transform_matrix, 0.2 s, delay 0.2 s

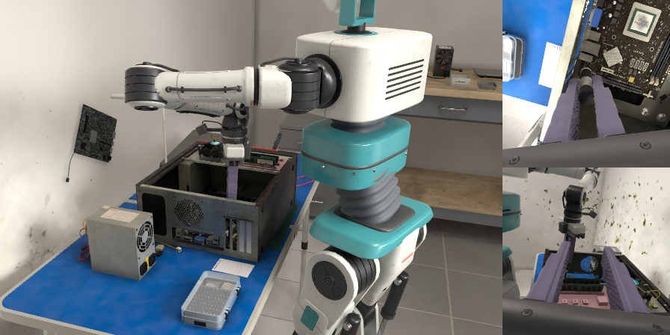R 448 -224 353, -23 97 1, 97 23 0, 42. L 296 187 154, -5 10 -99, 75 -66 -10, 17. Base. Camera -555 1032 739, 63 -68 -38, -73 -68 1
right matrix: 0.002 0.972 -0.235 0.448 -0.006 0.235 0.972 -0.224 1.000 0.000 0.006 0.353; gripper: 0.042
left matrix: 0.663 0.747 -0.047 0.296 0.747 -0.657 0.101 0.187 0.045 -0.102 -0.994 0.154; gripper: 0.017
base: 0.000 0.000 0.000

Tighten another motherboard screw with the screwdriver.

right matrix: 0.002 0.972 -0.235 0.448 -0.006 0.235 0.972 -0.223 1.000 0.000 0.006 0.353
left matrix: 0.986 0.159 -0.047 0.296 0.163 -0.981 0.101 0.187 -0.030 -0.108 -0.994 0.152; gripper: 0.000
